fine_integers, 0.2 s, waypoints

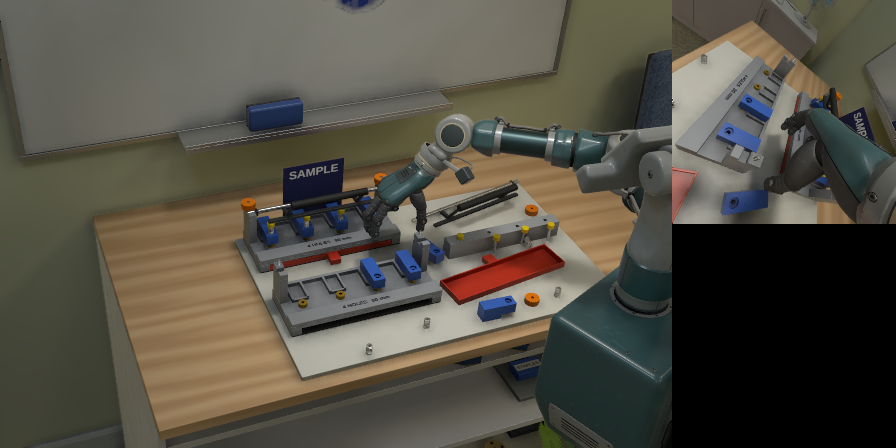R 622 -173 96, 0 0 -100, 46 89 0, 80, tips 15 -1 124, 24 94 126, 7 94 125, -10 41 66, -21 39 60. Camera -320 953 1197, 56 -57 -60, -69 -72 4
62164,-17276,9569,-7438,-30476,-10,7988,1495,-92,12445,2425,9431,12560,682,9360,12527,-966,4069,6641,-2100,3885,5954

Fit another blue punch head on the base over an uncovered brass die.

61754,-18663,9501,-11346,-29235,-29,7987,1501,-90,12446,2424,9471,12556,680,9380,12527,-969,4074,6640,-2076,3878,5957
